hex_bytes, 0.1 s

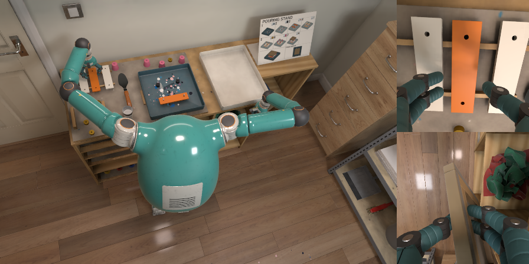R 552 1490 894, 0 100 1, -38 -1 92, 9, tips 0 -13 144, 12 13 145, -12 12 146. L -446 1392 1057, 0 100 -1, 95 0 31, 52, tips 0 35 145, 12 -34 147, -12 -34 147. Base. Camera 1476, 11 88 46, 99 -13 0

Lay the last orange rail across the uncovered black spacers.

800800800800800800FF380080080080080080080080080080980F84C800800800946800800800800800800800800800800800800
